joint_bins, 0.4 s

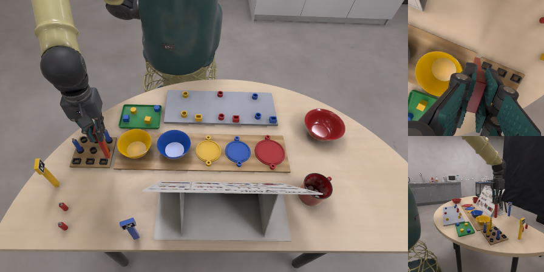R joints 149 4 20 94 -16 -59 10, 762 -80 218, 0 0 -100, 24 -97 0, 11. Torso joints 416. Camera 1165 264 827, -58 -5 -81, -13 99 4

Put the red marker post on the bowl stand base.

138 132 139 147 121 134 110 0 128
